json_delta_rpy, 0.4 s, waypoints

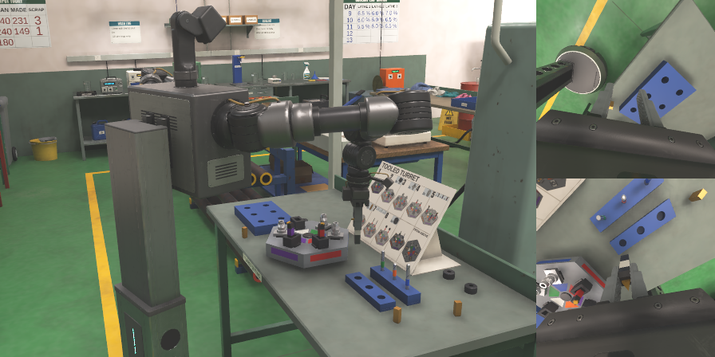R 401 -326 200, 0 0 -100, -67 -75 0, 16. L 397 401 232, 0 0 -100, 100 9 0, 40. Base. Camera -721 -1260 751, 62 74 -27, 76 -65 -2

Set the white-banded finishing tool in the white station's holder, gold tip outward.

{"right": {"position": {"x": 46.8, "y": 165.2, "z": 21.7}, "rotation": {"roll": 0.0, "pitch": 0.0, "yaw": -29.8}, "grip": 0.00}, "left": {"position": {"x": -0.5, "y": 0.2, "z": 0.2}, "rotation": {"roll": -0.1, "pitch": 0.0, "yaw": 0.0}}}
